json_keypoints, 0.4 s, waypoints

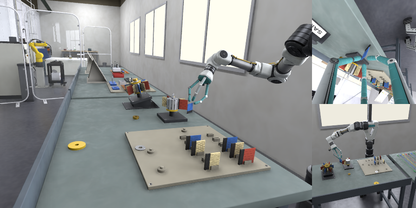R 373 -509 910, 57 41 -71, -59 81 -1, 23, tips 0 -18 200, 15 9 200, -15 9 199. Base. Camera 809 557 1179, -20 -95 -25, -98 20 4
{"arm": {"points": [304.0, -558.2, 994.8, 385.6, -526.3, 910.0, 360.3, -491.4, 909.8], "thumb": [0.0, -18.2, 199.8], "index": [15.3, 9.3, 199.7], "middle": [-15.1, 9.3, 199.1]}, "base": [0.0, 0.0, 0.000]}

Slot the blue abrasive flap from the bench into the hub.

{"arm": {"points": [303.9, -559.9, 970.9, 385.5, -528.0, 886.1, 360.5, -493.4, 885.9], "thumb": [0.0, -18.2, 199.9], "index": [15.2, 9.2, 199.7], "middle": [-14.6, 9.0, 199.1]}, "base": [0.0, -0.1, 0.000]}
